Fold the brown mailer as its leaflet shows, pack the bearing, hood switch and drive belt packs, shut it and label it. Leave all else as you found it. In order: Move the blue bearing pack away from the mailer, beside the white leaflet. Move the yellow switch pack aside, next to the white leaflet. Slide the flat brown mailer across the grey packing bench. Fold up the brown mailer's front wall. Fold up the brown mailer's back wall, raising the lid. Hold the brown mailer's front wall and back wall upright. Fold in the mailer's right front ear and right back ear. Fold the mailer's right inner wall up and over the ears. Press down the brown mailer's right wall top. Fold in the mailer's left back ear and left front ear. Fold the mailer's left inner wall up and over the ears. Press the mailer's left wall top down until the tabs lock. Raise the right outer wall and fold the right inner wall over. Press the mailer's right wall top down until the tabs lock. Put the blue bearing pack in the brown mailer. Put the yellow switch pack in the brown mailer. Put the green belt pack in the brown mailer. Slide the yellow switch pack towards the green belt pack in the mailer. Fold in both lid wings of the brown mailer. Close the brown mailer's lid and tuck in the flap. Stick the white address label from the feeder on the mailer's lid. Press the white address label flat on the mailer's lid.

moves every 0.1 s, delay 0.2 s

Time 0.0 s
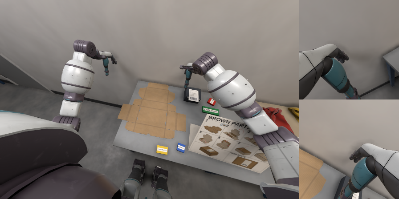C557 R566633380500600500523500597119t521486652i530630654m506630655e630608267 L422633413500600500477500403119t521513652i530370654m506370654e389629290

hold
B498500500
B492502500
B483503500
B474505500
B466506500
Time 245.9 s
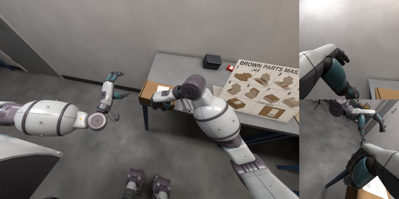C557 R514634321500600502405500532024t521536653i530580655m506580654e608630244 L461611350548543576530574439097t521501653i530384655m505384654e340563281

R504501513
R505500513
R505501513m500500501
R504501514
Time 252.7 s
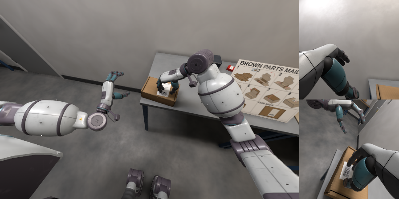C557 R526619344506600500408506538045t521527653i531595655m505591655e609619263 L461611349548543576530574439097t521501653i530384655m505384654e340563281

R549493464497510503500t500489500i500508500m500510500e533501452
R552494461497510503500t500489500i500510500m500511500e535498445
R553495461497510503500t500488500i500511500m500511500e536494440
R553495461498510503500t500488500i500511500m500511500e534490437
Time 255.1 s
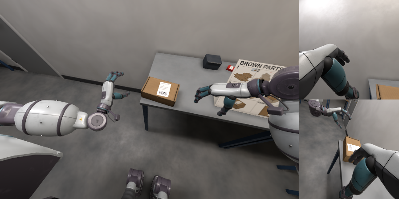C557 R571607310495600493423500564098t521499653i530617655m506617655e639611214 L461611350548543576530574439097t521501653i530383655m505384654e340563281

done
